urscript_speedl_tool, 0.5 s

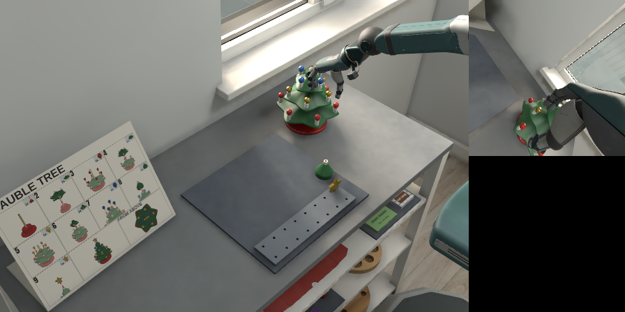R 268 983 1333, 3 100 6, -82 -1 58, 64, tips 15 7 124, 24 86 125, 7 86 125. Camera 1195, 0 68 73, 100 0 0

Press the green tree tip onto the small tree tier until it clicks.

speedl(in_tool([0.179, -0.120, 0.112, 0.00, 0.09, -0.21]), a=5)
rq_move(84)
set_thumb([0.000, 0.000, 0.000])
set_index([0.000, 0.000, 0.000])
set_middle([0.000, 0.000, 0.000])
